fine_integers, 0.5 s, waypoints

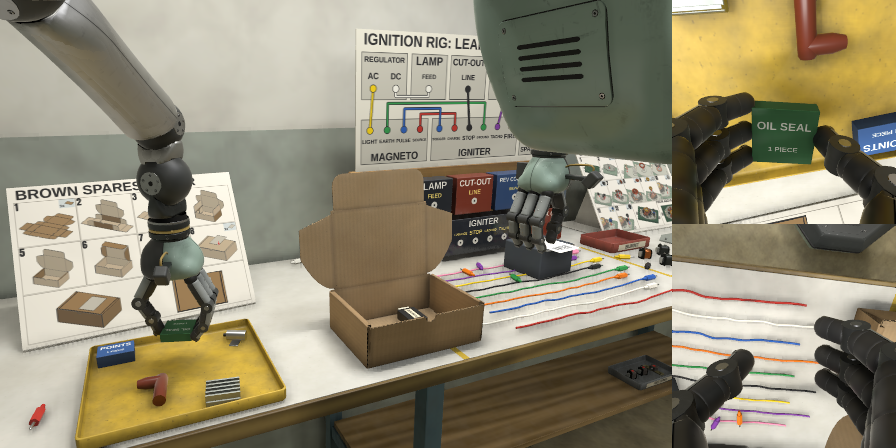R 374 -232 178, -1 0 -100, -18 98 0, 45, tips 0 -32 145, 23 31 147, 0 31 147, -23 31 147. L 501 389 76, 2 0 -100, 31 95 1, 43, tips 0 31 145, 23 -30 147, 0 -30 147, -23 -29 146. Base. Camera -224 429 416, 89 -38 -25, -40 -92 -1
37442,-23230,17812,2850,-31195,35,4539,0,-3209,14516,2303,3073,14661,0,3100,14664,-2303,3118,14709,50116,38941,7568,4971,30867,104,4286,0,3067,14451,2303,-3001,14658,0,-2989,14655,-2303,-2947,14637,0,0,0

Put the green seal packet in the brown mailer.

37485,-23296,17816,2849,-31210,12,4530,0,-3182,14514,2303,3039,14655,0,3066,14658,-2303,3092,14707,46435,19153,11543,1280,31332,19,2759,0,1867,14152,2303,-2204,14523,0,-2370,14546,-2303,-2151,14545,-8,-1,0
